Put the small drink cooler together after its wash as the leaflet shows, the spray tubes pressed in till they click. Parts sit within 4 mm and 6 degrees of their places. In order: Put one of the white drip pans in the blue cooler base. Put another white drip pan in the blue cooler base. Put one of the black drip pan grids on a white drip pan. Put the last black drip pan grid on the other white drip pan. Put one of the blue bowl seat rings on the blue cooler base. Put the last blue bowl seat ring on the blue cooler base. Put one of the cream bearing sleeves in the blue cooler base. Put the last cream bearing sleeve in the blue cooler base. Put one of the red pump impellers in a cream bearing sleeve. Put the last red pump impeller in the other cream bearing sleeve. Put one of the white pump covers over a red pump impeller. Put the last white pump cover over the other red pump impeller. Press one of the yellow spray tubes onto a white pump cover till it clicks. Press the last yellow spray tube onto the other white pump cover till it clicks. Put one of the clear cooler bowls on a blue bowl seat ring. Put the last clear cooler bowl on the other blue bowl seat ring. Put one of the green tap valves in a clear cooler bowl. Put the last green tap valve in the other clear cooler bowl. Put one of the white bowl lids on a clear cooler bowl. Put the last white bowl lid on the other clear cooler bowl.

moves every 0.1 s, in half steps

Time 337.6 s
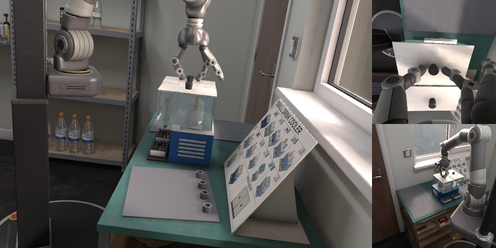C518 R510552576504600500600496494040t500467676i530616664m500530678r470616664e417445588

R494450501t500495500i500510492m500504500r500510492
R479440503t500491500m500510500
R461440507t500486500m500517500
R439444512t500479500m500523500
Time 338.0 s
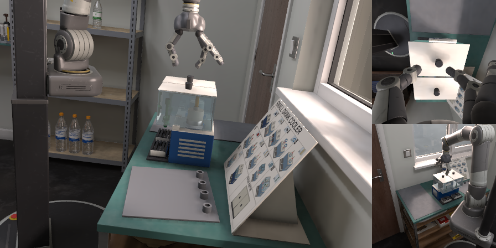C518 R505540577504600500600496494060t500457676i530624658m500540679r470624658e409443593

R424444514t500475500i500501499m500525500r500501499
R418448517
R424452516e431502555
R442462510
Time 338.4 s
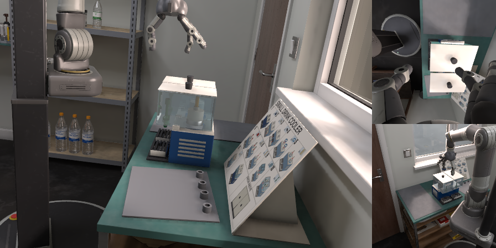C518 R486528580505600500600495494108t500433676i530624657m500564679r470624657e391442605

R461474507
R481488503
R494498501
hold
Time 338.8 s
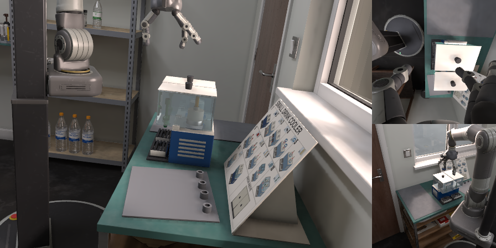C518 R482525581504600500600496494109t500432676i530625657m500565679r470625657e386443609

hold
hold
hold
hold
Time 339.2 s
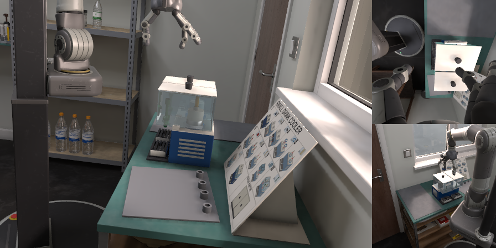C518 R482525581504600500600496494109t500432676i530625657m500565679r470625657e386443609

hold
hold
hold
hold
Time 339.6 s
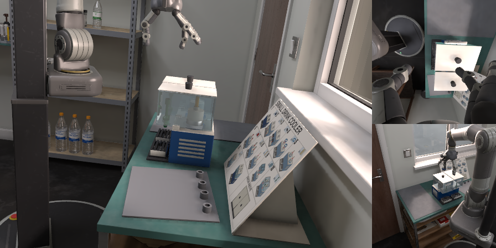C518 R482525581504600500600496494109t500432676i530625657m500565679r470625657e386443609

done
